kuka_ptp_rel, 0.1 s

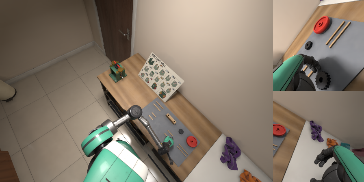R joints 122 107 -95 129 75 -82 36, 373 -427 253, 0 0 -100, 97 -26 0, 35, tips 15 22 124, 24 71 126, 7 72 125, -10 40 66, -21 39 60. L joints 86 5 -104 96 43 -83 88, 434 -101 27, 3 17 -99, -99 16 0, 60, tips 15 -9 124, 24 -84 125, 6 -84 125, -10 -40 66, -21 -39 60. Torso joints 308. Base. Camera 98 27 1187, 34 32 -88, 77 -63 7

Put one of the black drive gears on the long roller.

R: GRIP(34.6)
L: GRIP(60.3)
